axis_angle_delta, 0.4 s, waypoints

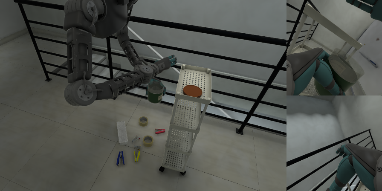R 322 63 927, -23 88 -42, 84 40 38, 96, tips 15 -22 117, 21 116 118, 4 117 119, -13 117 116. L 317 -2 726, 33 -88 -36, -94 -33 -5, 92, tips 14 10 123, 20 -101 126, 4 -93 126, -13 -96 122. Base. Camera 529 -891 1491, -24 72 -66, 94 34 3

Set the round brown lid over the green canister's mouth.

right position: 1.8 0.5 1.5; rotation: -0.61 -0.31 0.73 19.0; thumb: 0.0 0.0 0.0; index: 0.0 0.1 0.0; middle: 0.0 0.0 0.0
left position: 0.0 0.0 0.0; rotation: -0.01 0.51 -0.86 0.1; gripper: 7.7; thumb: 0.4 -4.9 0.1; index: -0.1 2.8 0.3; middle: 0.0 1.2 -0.1; ring: 0.0 0.0 0.0
base: 0.0 0.0 0.0
